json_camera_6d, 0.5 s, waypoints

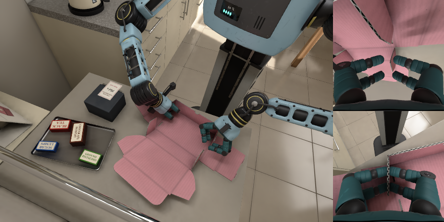R 16 -13 796, 40 20 89, 63 65 -43, 0, tips 19 -6 108, 19 6 108, -19 6 107, -19 -6 107. L 141 123 657, -58 67 45, 59 74 -33, 15, tips 19 16 109, 19 -15 109, -19 -16 109, -19 16 109. Base. Camera 666, 5 -58 -81
{"right": {"position": [0.016, -0.013, 0.796], "rotation": [0.668, -0.731, -0.141, 0.626, 0.654, -0.426], "gripper": 0.000, "thumb": [0.019, -0.006, 0.108], "index": [0.019, 0.006, 0.108], "middle": [-0.019, 0.006, 0.107], "ring": [-0.019, -0.006, 0.107]}, "left": {"position": [0.141, 0.123, 0.657], "rotation": [0.553, -0.078, 0.829, 0.594, 0.736, -0.326], "gripper": 0.015, "thumb": [0.019, 0.016, 0.109], "index": [0.019, -0.015, 0.109], "middle": [-0.019, -0.016, 0.109], "ring": [-0.019, 0.016, 0.109]}, "base": [0.000, 0.000, 0.000]}

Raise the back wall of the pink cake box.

{"right": {"position": [0.016, -0.013, 0.796], "rotation": [0.665, -0.732, -0.145, 0.626, 0.653, -0.426], "gripper": 0.000, "thumb": [0.019, 0.005, 0.097], "index": [0.019, -0.011, 0.091], "middle": [-0.019, -0.010, 0.094], "ring": [-0.019, 0.010, 0.094]}, "left": {"position": [0.141, 0.082, 0.672], "rotation": [0.631, -0.418, 0.653, 0.616, 0.782, -0.095], "gripper": 0.015, "thumb": [0.019, 0.016, 0.109], "index": [0.019, -0.015, 0.109], "middle": [-0.019, -0.015, 0.109], "ring": [-0.019, 0.016, 0.109]}, "base": [0.000, 0.000, 0.000]}
